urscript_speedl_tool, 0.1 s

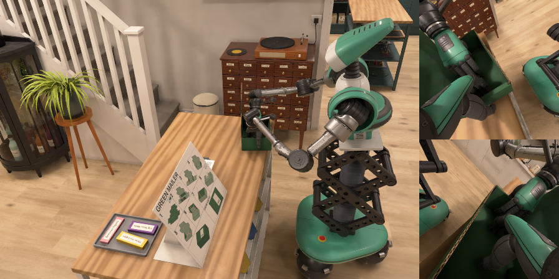R 202 1067 1663, -2 100 -1, -7 -1 -100, 74, tips 15 3 124, 21 91 126, 4 92 125, -13 92 122, -28 92 108. L 193 1049 1520, 10 96 -26, -9 -25 -96, 33, tips 15 -35 124, 21 -83 125, 4 -84 126, -13 -83 122, -28 -75 109. Base. Camera 1884, -4 55 84, 100 6 0

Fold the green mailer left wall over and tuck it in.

speedl(in_tool([0.000, 0.000, 0.000, 0.00, 0.00, 0.00]), a=5) # right
rq_move(104) # right
set_thumb([0.000, 0.000, 0.000]) # right
set_index([0.000, 0.000, 0.000]) # right
set_middle([0.007, -0.012, -0.008]) # right
set_ring([0.000, 0.000, 0.000]) # right
set_little([0.000, 0.000, 0.000]) # right
speedl(in_tool([0.000, 0.000, 0.000, 0.00, 0.00, 0.00]), a=5) # left
rq_move(175) # left
set_thumb([0.001, -0.010, -0.001]) # left
set_index([0.001, -0.015, 0.004]) # left
set_middle([0.000, 0.000, 0.000]) # left
set_ring([0.000, 0.000, 0.000]) # left
set_little([0.000, 0.000, 0.000]) # left
set_base([0.000, 0.000, 0.00])
